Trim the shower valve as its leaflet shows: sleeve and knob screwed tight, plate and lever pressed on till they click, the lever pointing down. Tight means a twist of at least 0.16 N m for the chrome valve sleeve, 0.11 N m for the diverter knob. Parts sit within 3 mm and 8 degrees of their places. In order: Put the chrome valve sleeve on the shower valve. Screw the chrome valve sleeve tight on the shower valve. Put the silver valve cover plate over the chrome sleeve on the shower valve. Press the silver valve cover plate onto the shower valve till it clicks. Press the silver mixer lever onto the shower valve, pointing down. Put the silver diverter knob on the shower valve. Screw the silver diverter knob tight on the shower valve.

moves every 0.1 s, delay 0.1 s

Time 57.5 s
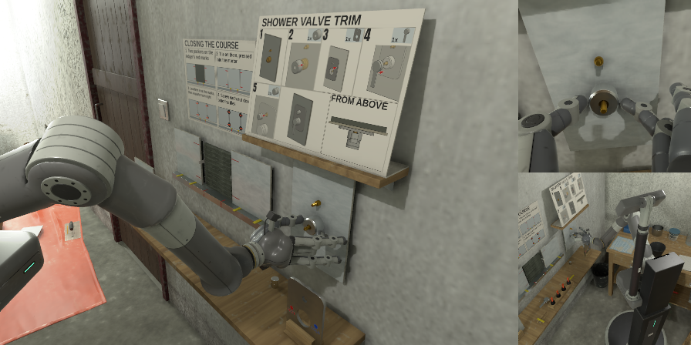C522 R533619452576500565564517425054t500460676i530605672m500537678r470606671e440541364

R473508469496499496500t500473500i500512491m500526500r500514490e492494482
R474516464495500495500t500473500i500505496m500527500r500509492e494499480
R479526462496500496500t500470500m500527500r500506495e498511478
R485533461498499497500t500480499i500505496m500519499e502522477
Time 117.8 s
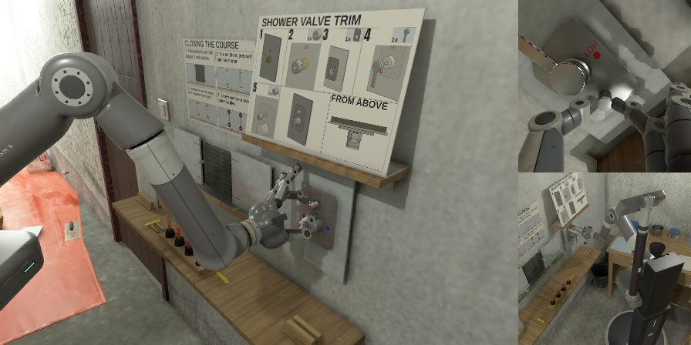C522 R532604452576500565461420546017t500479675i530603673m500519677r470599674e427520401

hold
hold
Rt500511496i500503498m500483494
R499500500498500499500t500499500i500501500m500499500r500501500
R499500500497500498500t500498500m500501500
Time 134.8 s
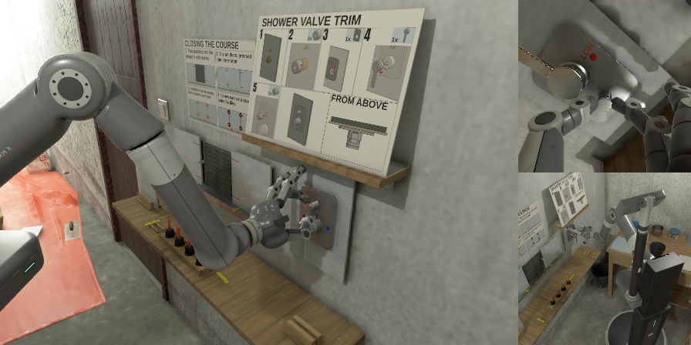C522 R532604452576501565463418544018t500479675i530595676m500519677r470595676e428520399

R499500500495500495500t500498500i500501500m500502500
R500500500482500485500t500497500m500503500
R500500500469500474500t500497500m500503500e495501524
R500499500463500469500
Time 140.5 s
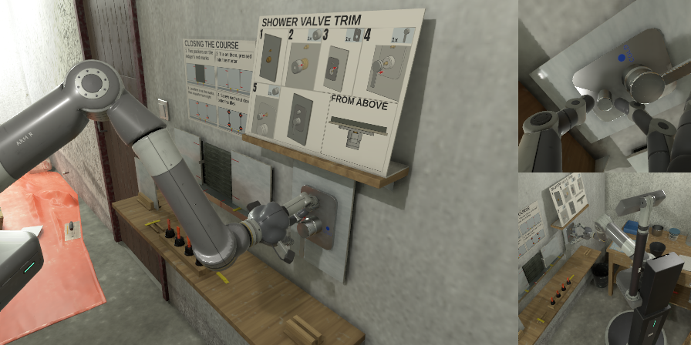C522 R532604452576500565464583542029t500472676i530623659m500525678r470625657e421527429

Rm500495500
Rt500506500m500495500
R500500500501500501500t500504499m500493498r500499501
Rt500512495i500499500m500481492r500494505
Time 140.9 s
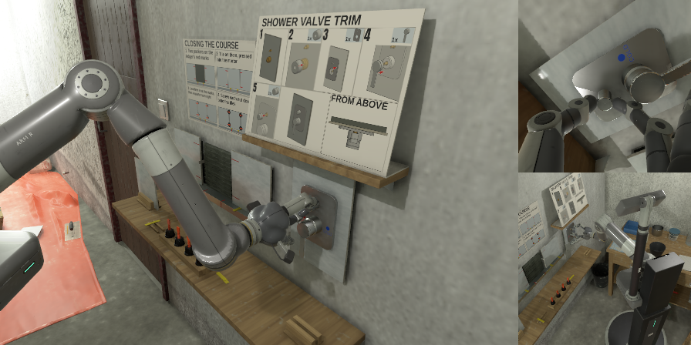C522 R532604452576500565464583542021t500477676i530622660m500521679r470625657e421527429

R500500500501500501500t500520491i500496503m500469485r500493506
R500500500501500501500t500522490i500493506m500466483r500493506
R500500499504500504500t500523490i500494504r500492506
R500500499517500515500i500495503r500492506
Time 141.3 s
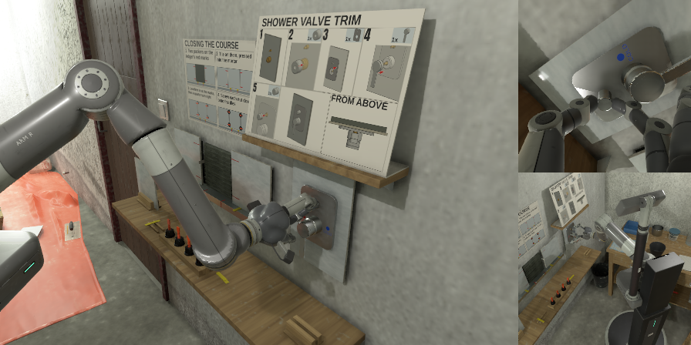C522 R532604452576500565462582544017t500479676i530615666m500519678r470619662e421527429

R500500499531500526500t500522490i500496503r500492506
R500500499537500531500i500492505r500492505
R500500499538500532500r500492505
R500501500538500532500i500497502r500492505e506493475
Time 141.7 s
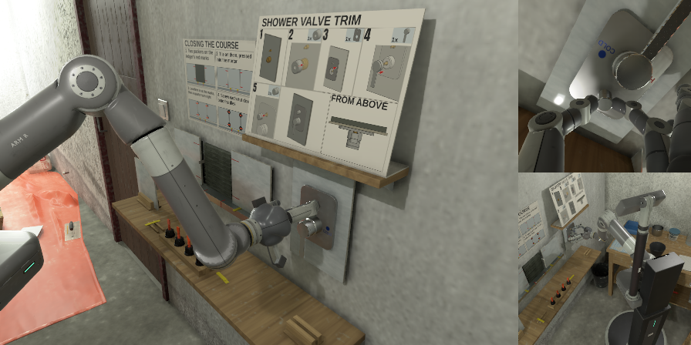C522 R532604452576500565441542569017t500479675i530609670m500519678r470610669e423523420

R500501500538500532500i500497501r500492504
R499500500538499532500
R499500500537499532500
R499500500537500532500i500496502r500496502
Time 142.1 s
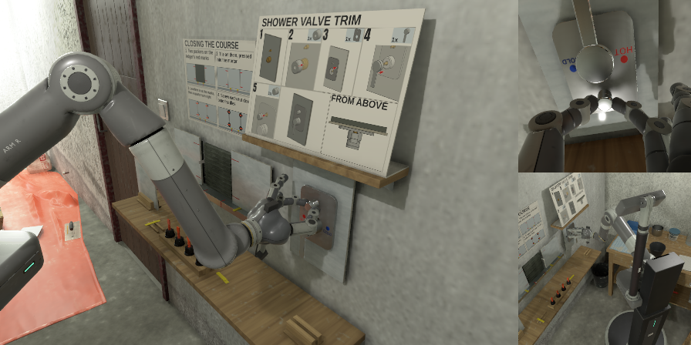C522 R532604452576500565439467572017t500479675i530602673m500519678r470599674e426521408

R499500500534500529500i500494503r500496502
R499500500521499518500
R499500500507499506500
Re499500504
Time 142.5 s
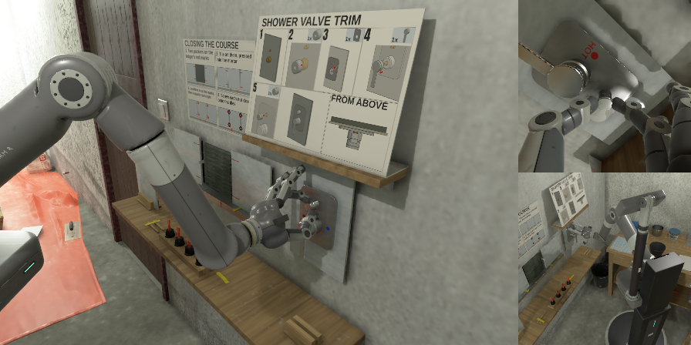C522 R532604452576500565463418544017t500479675i530597675m500519678r470595676e428520399

hold
hold
Rt500517493i500499500m500474489
R499500500498500499500t500506498m500491497
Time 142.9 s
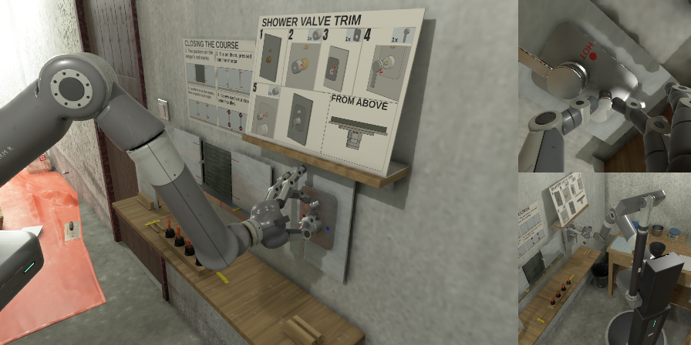C522 R532604452576500565463418543017t500479675i530596676m500519678r470595676e428520399

R499500500497500498500t500499500i500501500m500501500
R499500500495500495500t500498500i500501500m500502500
R499500501482500485500t500497500m500503500
R500500501469500474500t500497500m500503500
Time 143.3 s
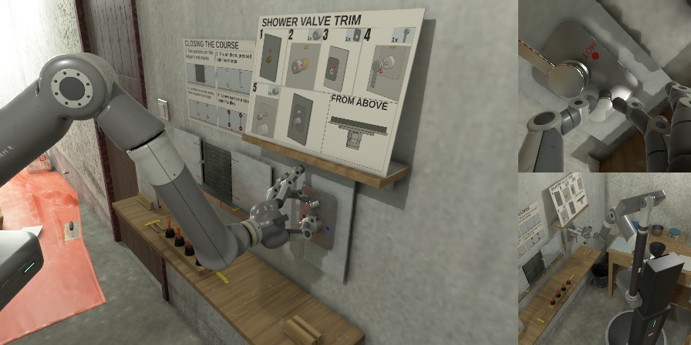C522 R532604452576500565458424549022t500477676i530596676m500522678r470595676e428520400

R500499500463500469500t500497500
R500499500462500468500
R501500499463500468500i500509495r500510495
R500500500463500468500t500499500i500516490m500501500r500517491
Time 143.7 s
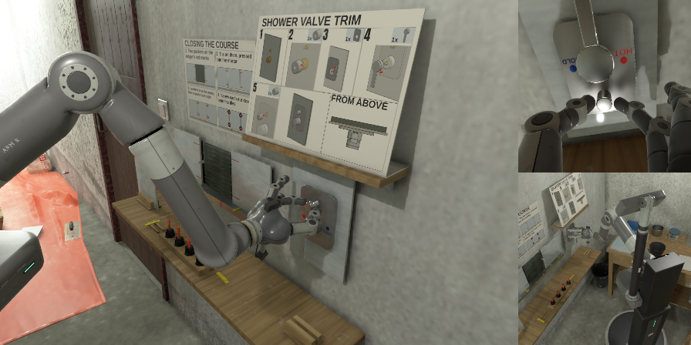C522 R532604452575501566435487575027t500474676i530596676m500524678r470595676e425521410

R500500500463501468500t500499500i500517490r500523486e493508530
R500500500463501468500t500499500i500518488
R500500501463500468500i500513490r500510492
R500500500466500470500i500509493r500506494
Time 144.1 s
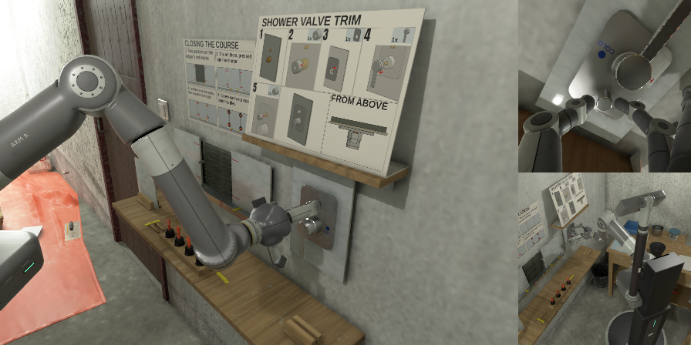C522 R532604452576501565447559561029t500473676i530618663m500525678r470618663e423524422

R500499500479500481500r500505496
Ri500505496r500506494
R501500499500501499500i500504496
hold
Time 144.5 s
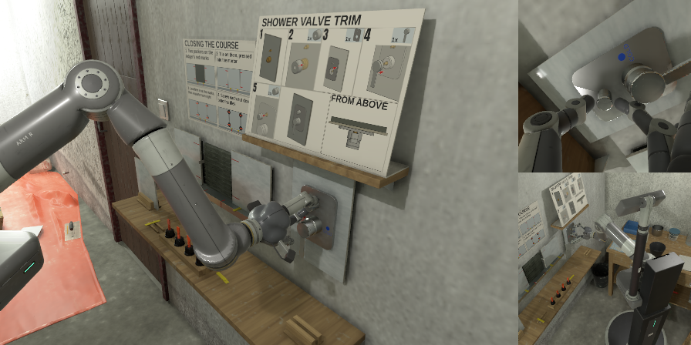C522 R532604452576500565464583542029t500473676i530623659m500525678r470620661e421527429

R500500500i500501499r500503497
Rt500505500m500496500r500505495
Rm500495500
R500500500500500501500t500505500m500495500
